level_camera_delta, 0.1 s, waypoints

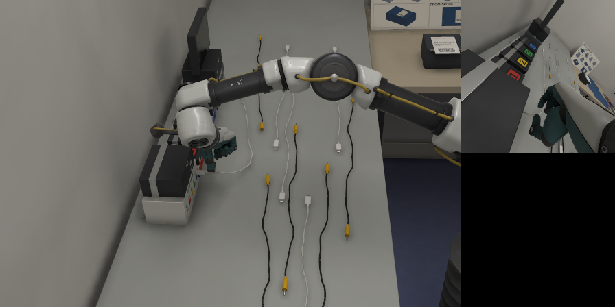R -107 889 1099, 7 100 3, 24 -4 97, 7, tips 18 31 106, 18 63 108, 6 43 74, -10 40 66, -21 39 60. Base. Camera 1815, -5 62 79, 100 8 0

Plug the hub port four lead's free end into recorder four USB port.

R500500498500500499501t500499500i500500500m500500499l500500500 B499498496
